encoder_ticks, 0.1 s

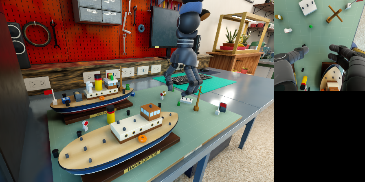R joints 117 49 -127 114 -69 10 -35, 688 -337 972, -1 0 -100, -100 -10 1, 62, tips 0 -45 173, 15 39 167, -15 39 167. Torso joints 717. Camera 300 76 1174, 82 -44 -36, -47 -88 3
3378,2609,607,3347,1260,2160,1654,62,0,-45,173,15,39,167,-15,39,167,717

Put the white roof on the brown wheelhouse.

3361,2633,609,3310,1252,2146,1827,58,0,-44,174,15,38,167,-15,37,166,717
